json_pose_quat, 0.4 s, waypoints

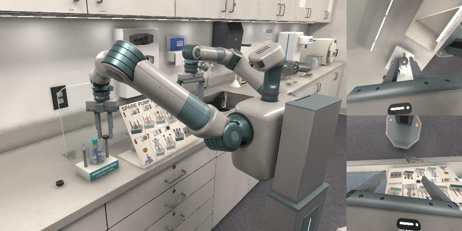R 435 79 235, 0 0 -100, 0 100 0, 128. L 518 500 153, 0 0 -100, -64 -77 0, 37. Base. Camera -479 891 615, 75 -57 -34, -61 -79 0
{"right": {"position": [0.435, 0.079, 0.235], "rotation": [0.001, 0.000, -1.000, 0.001], "gripper": 0.128}, "left": {"position": [0.518, 0.500, 0.153], "rotation": [0.001, -0.940, 0.340, 0.000], "gripper": 0.037}, "base": [0.000, 0.000, 0.000]}

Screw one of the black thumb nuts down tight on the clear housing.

{"left": {"position": [0.518, 0.500, 0.152], "rotation": [0.001, -0.946, 0.324, 0.000], "gripper": 0.022}}
